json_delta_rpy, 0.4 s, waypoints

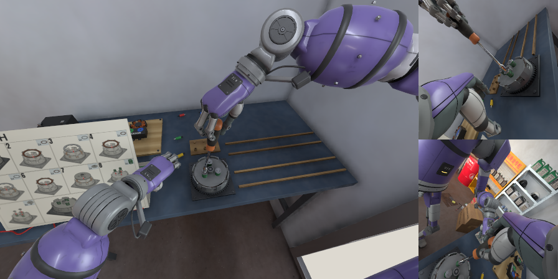R 388 -104 273, 10 14 -98, -32 94 10, 19, tips 19 31 123, 24 62 124, 5 67 125, -10 43 56. L 408 47 95, 41 -3 -91, -59 75 -29, 70, tips 15 -4 125, 21 -89 125, 4 -89 125, -12 -90 122. Base. Camera 132 -20 539, 65 -17 -74, -25 -97 0

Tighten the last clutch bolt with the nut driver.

{"right": {"position": {"x": 0.9, "y": 7.0, "z": -0.2}, "rotation": {"roll": -0.3, "pitch": 4.5, "yaw": -37.4}, "grip": 0.04, "thumb": {"thumb_x": -0.2, "thumb_y": 27.4, "thumb_z": -11.2}, "index": {"index_x": -1.7, "index_y": -11.5, "index_z": -4.0}, "middle": {"middle_x": 0.3, "middle_y": -18.6, "middle_z": -8.4}, "ring": {"ring_x": 0.0, "ring_y": 0.0, "ring_z": -0.1}}, "left": {"position": {"x": 0.0, "y": 0.2, "z": 0.0}, "thumb": {"thumb_x": 0.2, "thumb_y": -0.5, "thumb_z": 0.2}, "index": {"index_x": 0.0, "index_y": -0.5, "index_z": -0.2}, "middle": {"middle_x": 0.0, "middle_y": -0.9, "middle_z": 0.0}, "ring": {"ring_x": -0.1, "ring_y": -0.3, "ring_z": 0.0}}, "base": {"forward": 0.1, "left": 0.0, "turn_left": 0.0}}
